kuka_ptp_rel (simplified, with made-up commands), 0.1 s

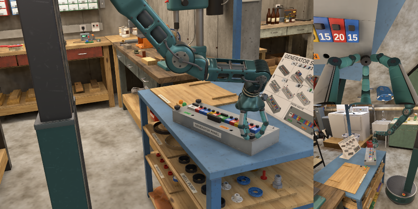R joints 12 30 53 32 -88 79, 532 -59 81, 0 -14 -99, -7 -99 14, 30, tips 0 -25 152, 19 11 152, -20 11 152. Torso joints 828. Base. Camera -8 -963 576, 20 92 -34, 97 -24 -6

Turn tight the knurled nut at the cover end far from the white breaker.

PTP_REL {A1 -0.42, A2 2.16, A3 -4.09, A4 -3.02, A5 -3.43, A6 -10.62}
GRIP(26.8)
SET_index({index_x -1.4, index_y -0.4, index_z -0.3})
